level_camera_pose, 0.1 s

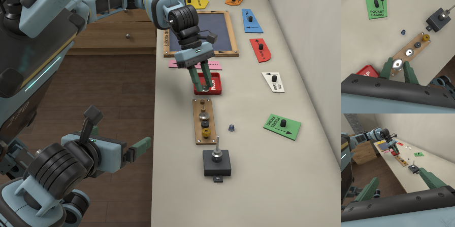R -110 614 762, 38 36 85, 92 -6 -39, 110. L 93 798 1239, 30 87 -40, -79 0 -61, 30. Base. Camera 884, -1 59 81, 100 1 0
R473654441538536585592494461110 L523700560530587460421500439030 B500500500

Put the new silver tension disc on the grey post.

R473654440 L524695549529587460420500441000
